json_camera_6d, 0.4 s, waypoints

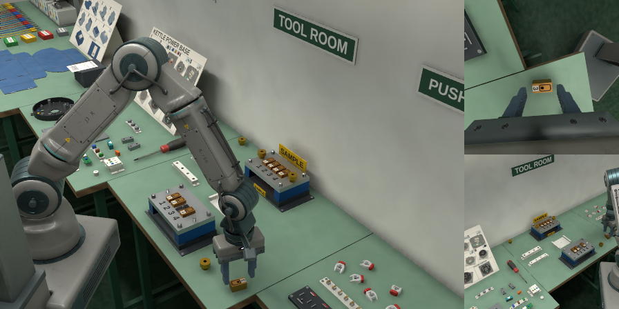R 16 288 1231, 1 85 53, -94 19 -29, 54. Base. Camera 943, 0 -85 -53
{"arm": {"position": [0.016, 0.288, 1.231], "rotation": [0.346, 0.499, -0.795, -0.938, 0.189, -0.290], "gripper": 0.054}, "base": [0.000, 0.000, 0.000]}

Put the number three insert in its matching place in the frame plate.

{"arm": {"position": [0.014, 0.301, 1.239], "rotation": [0.347, 0.501, -0.793, -0.938, 0.188, -0.291], "gripper": 0.054}, "base": [0.000, 0.000, 0.000]}
